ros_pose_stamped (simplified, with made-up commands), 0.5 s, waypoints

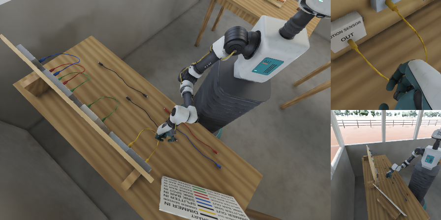R 453 -372 112, 43 38 -82, 8 -92 -38, 12, tips 17 28 106, 17 67 108, 7 43 74, -10 40 66, -21 39 60. Base. Camera 644 -438 1009, -39 2 -92, -20 97 11
pose: {position: {x: 0.4529, y: -0.3716, z: 0.1119}, orientation: {x: -0.953, y: 0.005, z: -0.227, w: 0.199}}
gripper: {position: 0.0123}
thumb: {thumb_x: 0.0170, thumb_y: 0.0276, thumb_z: 0.1064}
index: {index_x: 0.0173, index_y: 0.0667, index_z: 0.1077}
middle: {middle_x: 0.0065, middle_y: 0.0431, middle_z: 0.0738}
ring: {ring_x: -0.0100, ring_y: 0.0405, ring_z: 0.0658}
little: {little_x: -0.0214, little_y: 0.0386, little_z: 0.0597}
base: {forward: 0.0000, left: 0.0000, turn_left: 0.000}

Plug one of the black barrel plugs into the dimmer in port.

pose: {position: {x: 0.4506, y: -0.3743, z: 0.1120}, orientation: {x: -0.953, y: 0.005, z: -0.228, w: 0.202}}
gripper: {position: 0.0128}
thumb: {thumb_x: 0.0170, thumb_y: 0.0275, thumb_z: 0.1064}
index: {index_x: 0.0172, index_y: 0.0672, index_z: 0.1079}
middle: {middle_x: 0.0065, middle_y: 0.0432, middle_z: 0.0740}
ring: {ring_x: -0.0100, ring_y: 0.0405, ring_z: 0.0660}
little: {little_x: -0.0212, little_y: 0.0386, little_z: 0.0598}
base: {forward: -0.0007, left: -0.0010, turn_left: 0.000}
